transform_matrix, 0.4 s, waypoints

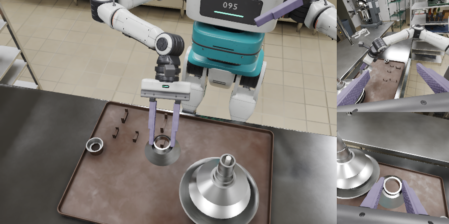R 651 -71 218, 68 13 -72, 19 -98 0, 47. L 307 71 451, 42 -76 -49, -88 -48 -1, 128. Camera 1084 95 948, -58 -20 -79, -31 95 -1
right matrix: 0.707 0.193 0.681 0.651 0.138 -0.981 0.135 -0.071 0.694 -0.001 -0.720 0.218; gripper: 0.047
left matrix: 0.230 -0.877 0.421 0.307 -0.431 -0.480 -0.764 0.071 0.872 -0.006 -0.489 0.451; gripper: 0.128

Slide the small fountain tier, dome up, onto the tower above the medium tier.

right matrix: 0.651 0.416 0.635 0.665 0.298 -0.909 0.290 0.011 0.698 0.000 -0.716 0.347; gripper: 0.026
left matrix: 0.230 -0.877 0.422 0.307 -0.431 -0.480 -0.764 0.071 0.872 -0.006 -0.489 0.451
